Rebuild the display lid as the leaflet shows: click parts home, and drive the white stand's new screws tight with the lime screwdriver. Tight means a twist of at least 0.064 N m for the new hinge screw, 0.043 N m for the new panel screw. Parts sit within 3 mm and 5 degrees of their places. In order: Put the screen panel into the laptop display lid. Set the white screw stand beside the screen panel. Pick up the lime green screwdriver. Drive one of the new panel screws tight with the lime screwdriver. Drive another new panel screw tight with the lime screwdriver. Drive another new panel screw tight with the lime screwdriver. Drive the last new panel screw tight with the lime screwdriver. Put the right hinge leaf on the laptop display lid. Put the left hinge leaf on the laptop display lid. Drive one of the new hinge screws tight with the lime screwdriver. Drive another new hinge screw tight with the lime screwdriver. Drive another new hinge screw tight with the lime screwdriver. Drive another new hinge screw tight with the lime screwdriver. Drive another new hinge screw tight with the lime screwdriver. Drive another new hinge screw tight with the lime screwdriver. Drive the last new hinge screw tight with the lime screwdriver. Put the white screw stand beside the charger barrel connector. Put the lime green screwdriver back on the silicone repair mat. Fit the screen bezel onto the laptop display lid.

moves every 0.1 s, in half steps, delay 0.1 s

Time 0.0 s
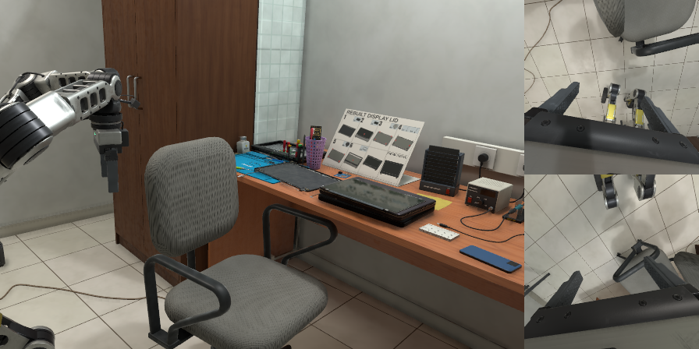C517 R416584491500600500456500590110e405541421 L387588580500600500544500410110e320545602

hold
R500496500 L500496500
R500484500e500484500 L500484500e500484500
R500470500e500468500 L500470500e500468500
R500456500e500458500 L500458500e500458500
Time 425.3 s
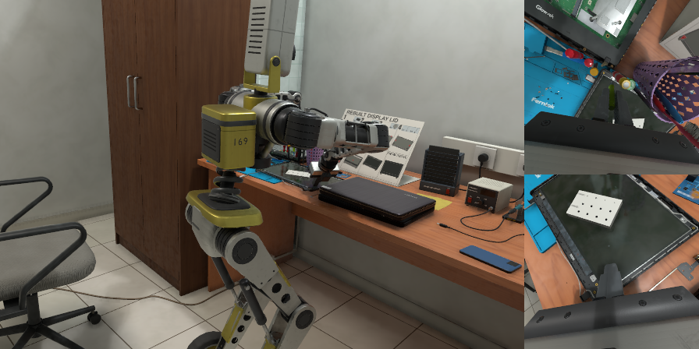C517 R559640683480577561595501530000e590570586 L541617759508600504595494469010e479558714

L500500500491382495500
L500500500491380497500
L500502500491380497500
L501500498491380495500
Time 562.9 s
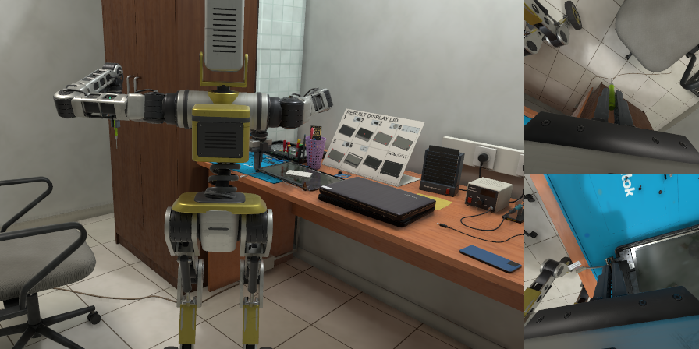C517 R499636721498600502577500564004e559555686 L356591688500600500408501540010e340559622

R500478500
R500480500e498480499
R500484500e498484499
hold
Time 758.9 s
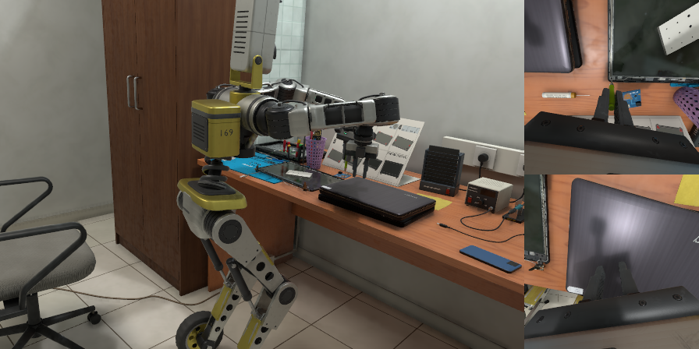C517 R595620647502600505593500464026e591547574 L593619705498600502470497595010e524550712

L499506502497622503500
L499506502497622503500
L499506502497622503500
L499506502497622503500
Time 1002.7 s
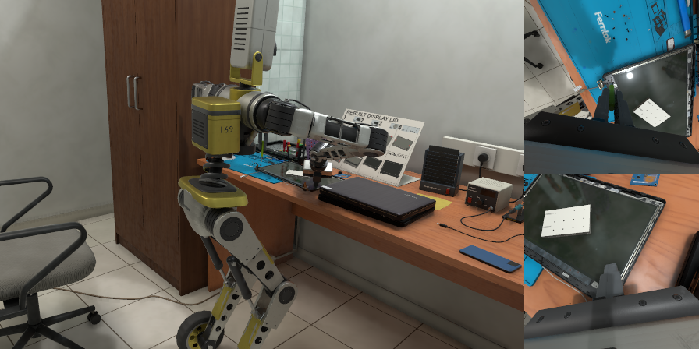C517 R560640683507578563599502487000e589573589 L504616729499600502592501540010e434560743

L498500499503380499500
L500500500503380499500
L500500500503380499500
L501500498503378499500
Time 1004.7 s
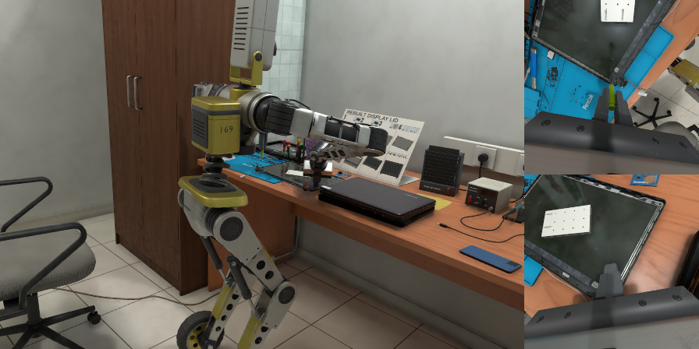C517 R560640683507578563599502487000e589573589 L504617729498600502452501412010e435561743

L498506499497596501500
L498506499497618503500
L498506499497622503500
L497506501497624503500
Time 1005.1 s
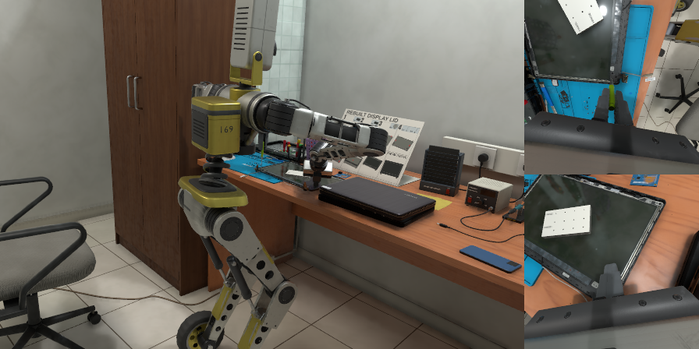C517 R560640683507578563599502487000e589573589 L504617729498600502407499462010e434561743

L497506501497624503500
L497506501499622504500
L497506501499622502500
L497506503497624501500
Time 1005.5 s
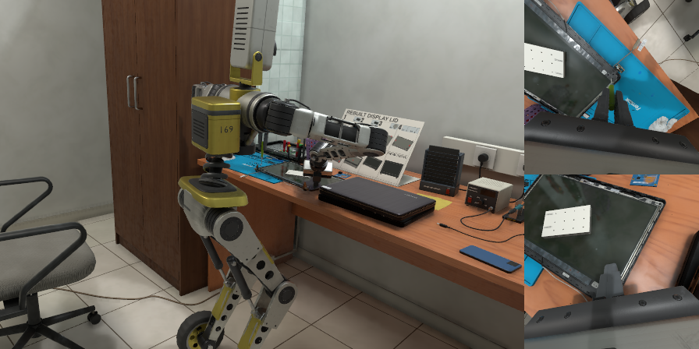C517 R560640683507578563599502487000e589573589 L504617729498600501413498549010e434561743

L499506504497624503500
L499506504499622504500
L499506502499622502500
L499506504497624501500
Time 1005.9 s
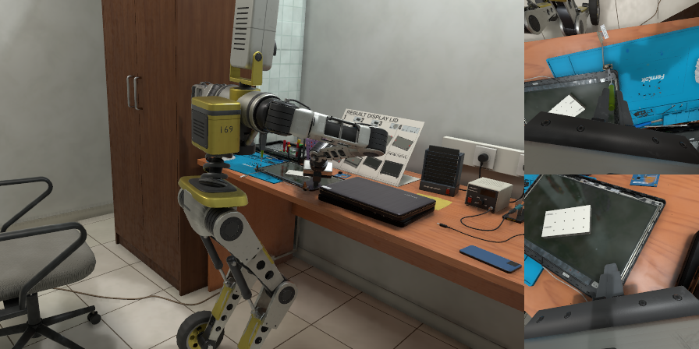C517 R560640683507578563599502487000e589573589 L503617729498600501484498599010e434561743

L501506504497624501500e497494501
L501506503497622501500
L501506503497622501500
L501506503497624501500
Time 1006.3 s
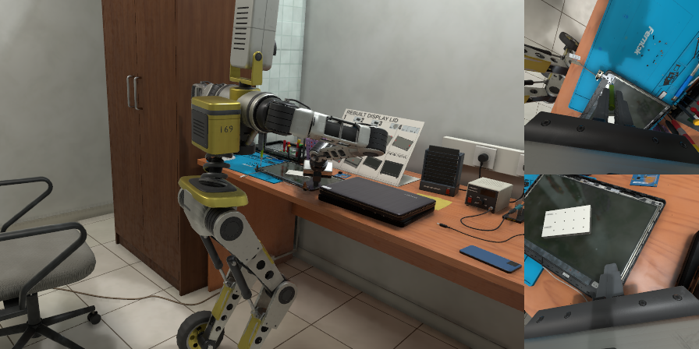C517 R560640683507578563599502487000e589573589 L503617729497600501567501574010e434560743

L501506503497624501500
L502506501497624501500
L502506501497622501500
L502506501497622501500
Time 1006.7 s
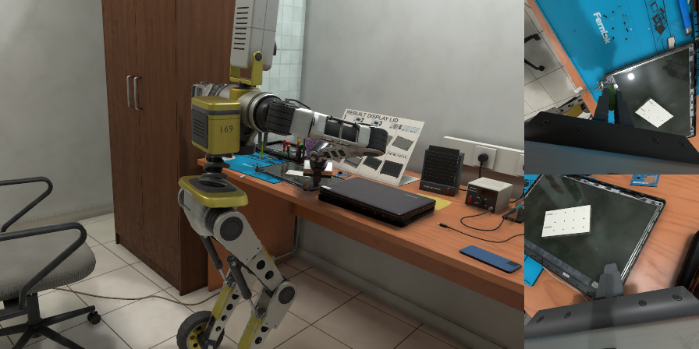C517 R560640683507578563599502487000e589573589 L504617729498600502600503493010e434560743

L502506501496624501500
L502506501495624502500
L503506499497624503500
L501506498497624501500
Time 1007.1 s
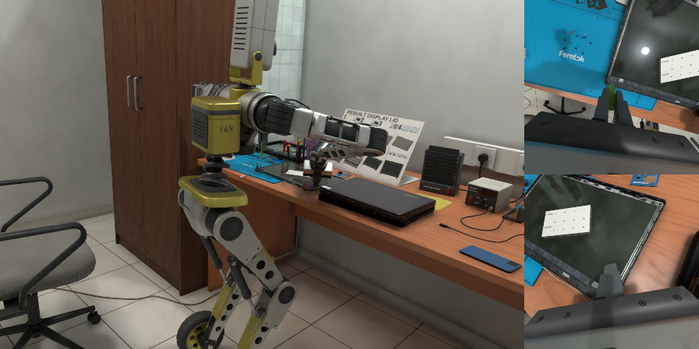C517 R560640683507578563599502487000e589573589 L504617729498600502557503418010e435561743

L501506498497614501500
L500506500497572501500
L500506500497530501500
hold
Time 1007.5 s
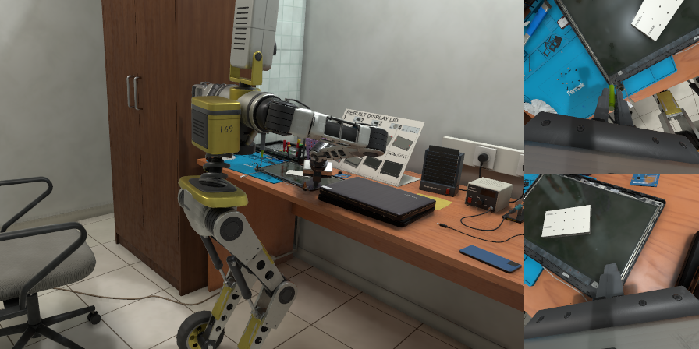C517 R560640683507578563599502487000e589573589 L504617729498600502495502400010e434561743

hold
L500500500500490500500
L500496500500474500500
L500496500500446500500
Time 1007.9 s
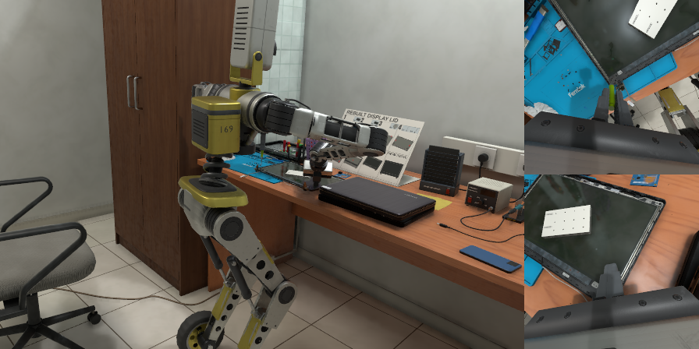C517 R560640683507578563599502487000e589573589 L504617729498600502500502400010e434561743

L500498500503420499500
L500500500503398499500
L499500502503386499500
L499500502503380499500
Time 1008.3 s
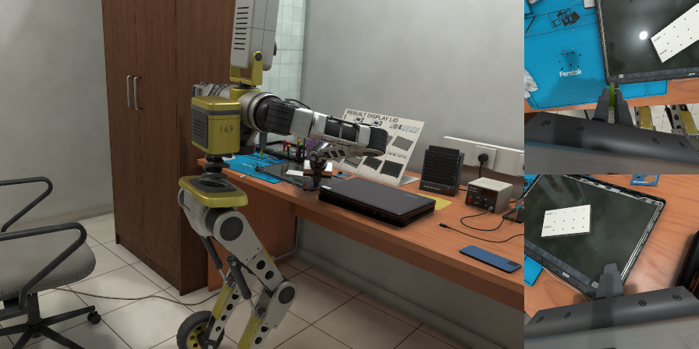C517 R560640683507578563599502487000e589573589 L504617729498600502559503420010e434561743

L500500500503380497500
L500502500503380497500
L498502499501380498500
L500500500501380498500
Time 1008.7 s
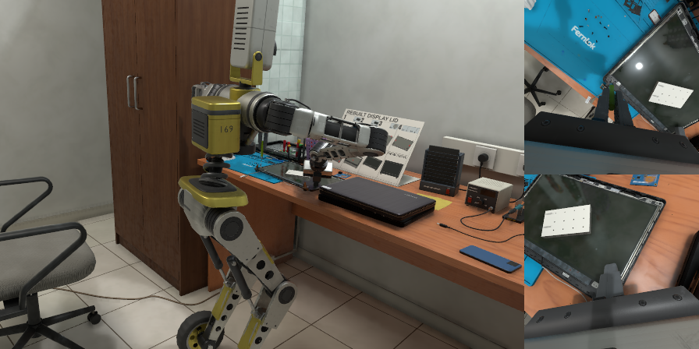C517 R560640683507578563599502487000e589573589 L504617729498600502600502496010e434561743

L500500500503380497500
L500500500503380499500
L498500499503378499500
L500500500503378499500
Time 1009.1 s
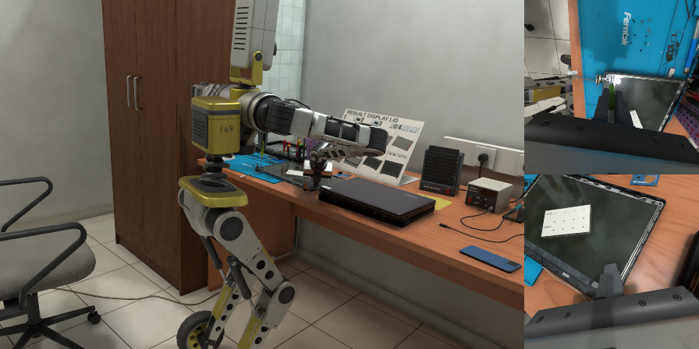C517 R560640683507578563599502487000e589573589 L503617729498600501556500583010e434561743

L500500500503380497500
L500500500503380499500
L501502498503380499500
L503502499503380499500
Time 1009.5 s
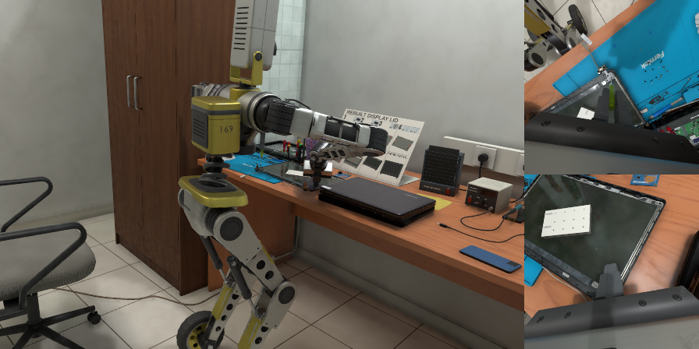C517 R560640683507578563599502487000e589573589 L503616729498600501481498598010e434562743

L502500501503380499500e501496503
L502500501503378499500
L502500501503378497500
L500500500503380499500
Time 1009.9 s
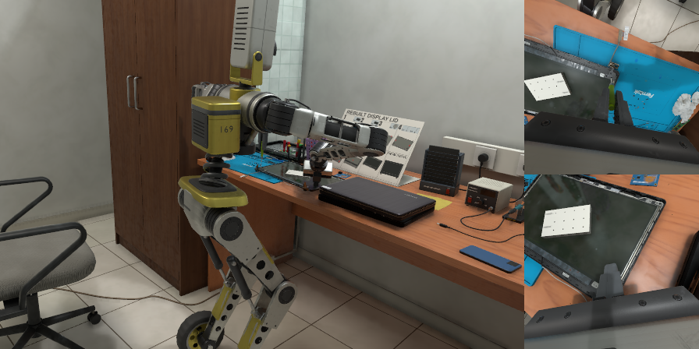C517 R560640683507578563599502487000e589573589 L504617729498600502411498546010e434561743

L500500500503380499500
L502500501503380499500
L502500501503380499500
L502502501503378499500
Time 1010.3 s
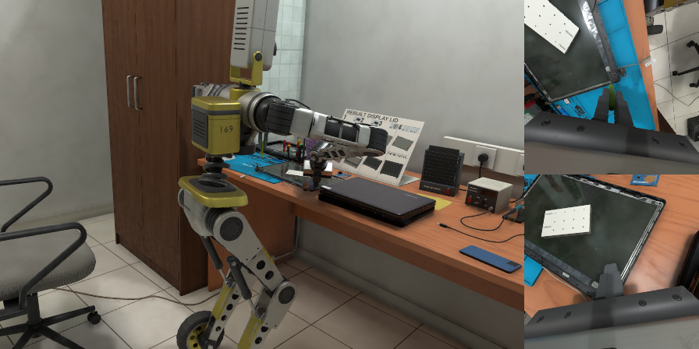C517 R560640683507578563599502487000e589573589 L504616729498600502409499460010e435562743

L500504500503386499500
L499506502501430498500
L499506502501474498500
L502506501
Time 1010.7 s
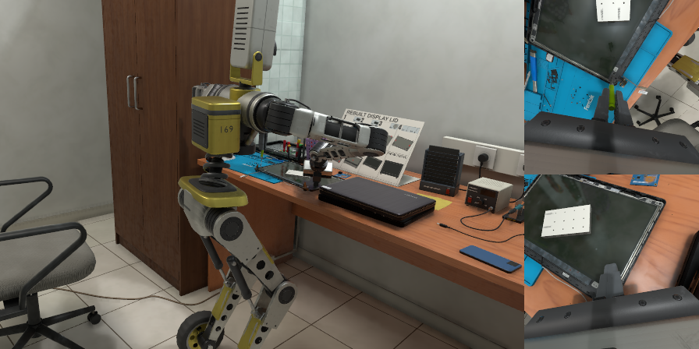C517 R560640683507578563599502487000e589573589 L504617729498600501452500412010e434562743

L502506501500508500500
L500506500499552502500
L500506500497596501500
L500506500497618501500
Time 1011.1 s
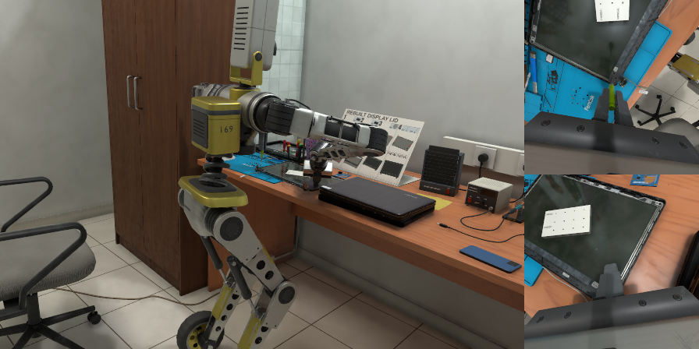C517 R560640683507578563599502487000e589573589 L504617729498600502433500426010e435562743

L500506500497622501500
L500506500497624501500
L500506500497624501500
L500506500497624501500
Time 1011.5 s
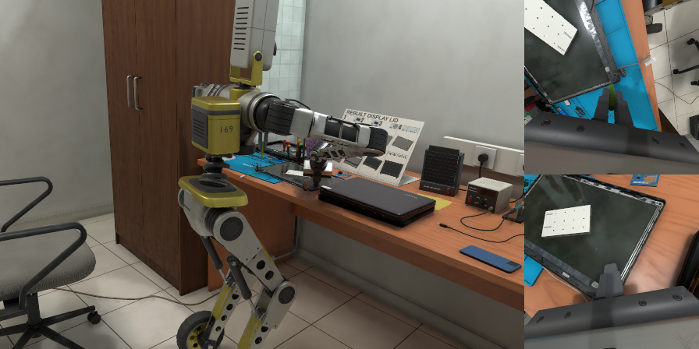C517 R560640683507578563599502487000e589573589 L504617729498600502400498506010e435562743

L499506502497624501500e496492501
L499506502497622501500
L499506502497622501500
L499506502497624501500
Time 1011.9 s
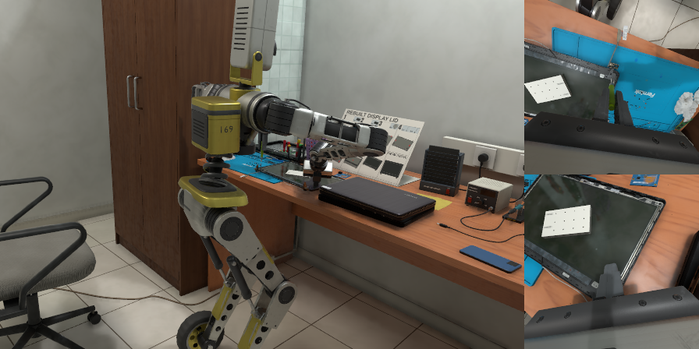C517 R560640683507578563599502487000e589573589 L504617729498600502443497582010e434561743

L499506502497624501500
L499506502497622503500
L501506503497622503500
L499506502497624503500
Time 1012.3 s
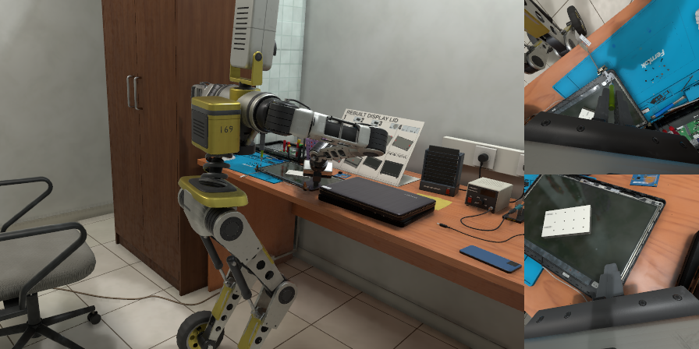C517 R560640683507578563599502487000e589573589 L503617729498600502528499596010e434561743

L499506502497624501500
L499506502497624501500
L501506503497624503500
L502506501497622503500
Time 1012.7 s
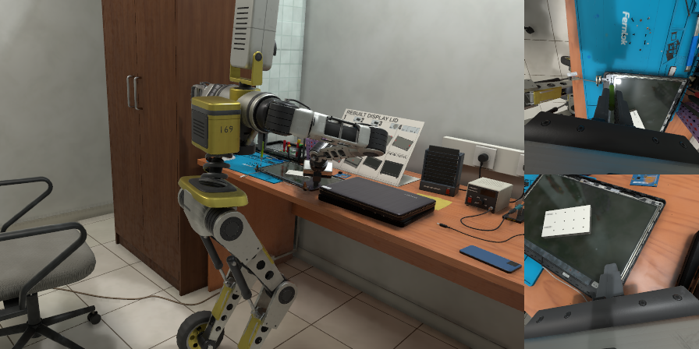C517 R560640683507578563599502487000e589573589 L504617729498600502593501537010e434561743

L502506501497622501500
L502506501497624501500
L502506501497624501500
L502506501497624501500
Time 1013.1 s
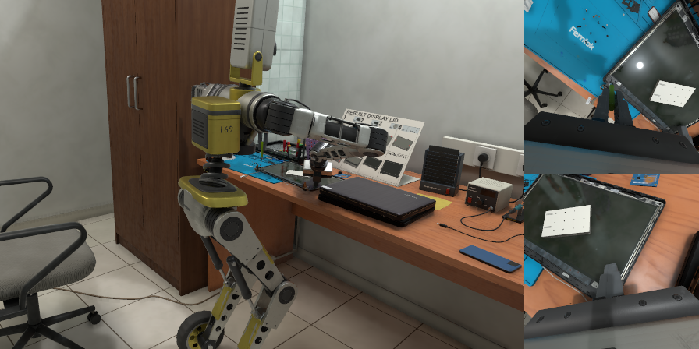C517 R560640683507578563599502487000e589573589 L504617729498600501587502450010e434562743

L502506501497622501500e499494502
L502506501497622501500
L500506500499616502500
L500506500499574502500
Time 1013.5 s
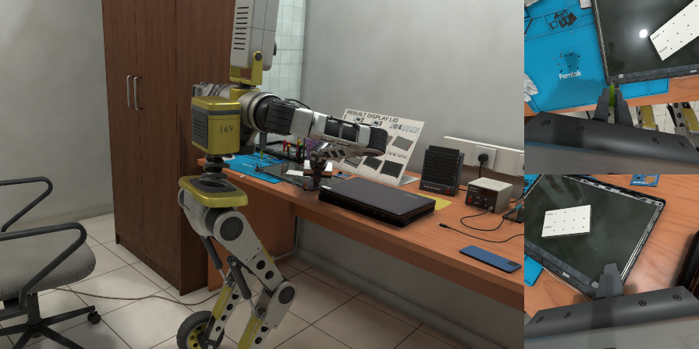C517 R560640683507578563599502487000e589573589 L504617729498600501516501401010e434561743

L502506501500528500500
hold
hold
L500500500
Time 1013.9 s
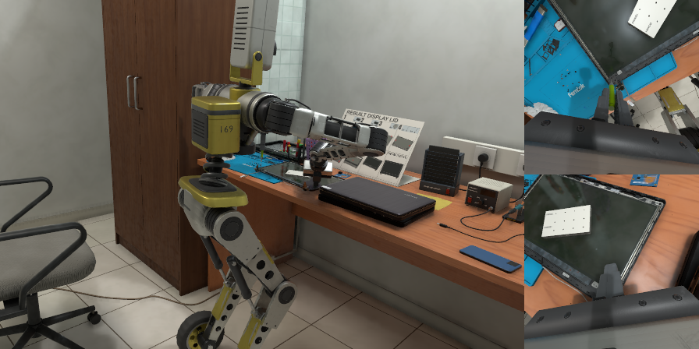C517 R560640683507578563599502487000e589573589 L504617729498600502494501400010e435561743

L500496500500494500500
L499496502501452498500
L501498503503406499500
L500500500503384499500
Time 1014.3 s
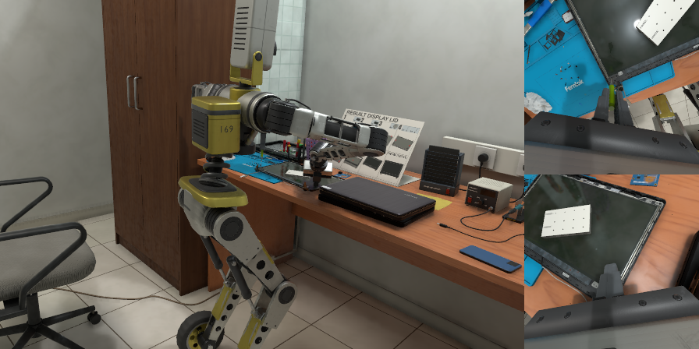C517 R560640683507578563599502487000e589573589 L504617729498600502529502404010e434561743

L500500500503380499500
L499500502503380499500
L499500502503380497500
L500500500503380497500
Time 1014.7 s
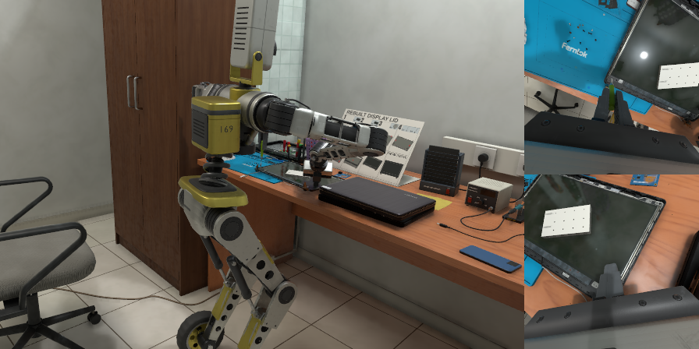C517 R560640683507578563599502487000e589573589 L504617729498600502593503463010e434561743

L500500500501380496500
L498502499501380498500
L498502499503380499500
L500500500503378499500
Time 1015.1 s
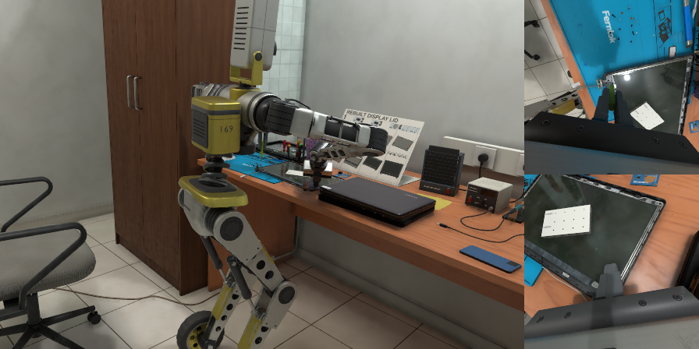C517 R560640683507578563599502487000e589573589 L503617729498600502587501550010e434561743

L501500498503378499500
L501500498503380499500
L501500498503380497500
L500500500503380497500e497492501
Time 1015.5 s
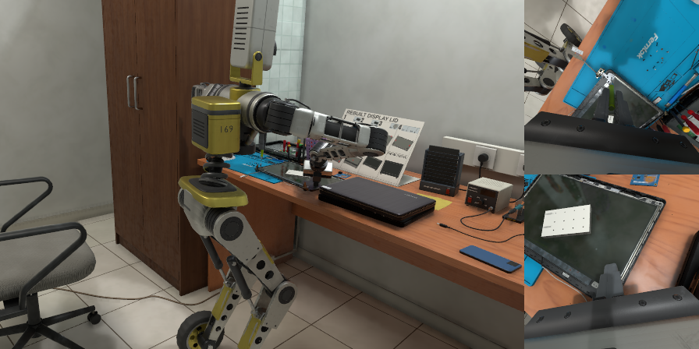C517 R560640683507578563599502487000e589573589 L504617729498600502515499599010e434562743

L500500500503380499500
L502500501503378499500
L502502501503378499500
L502500501503380499500
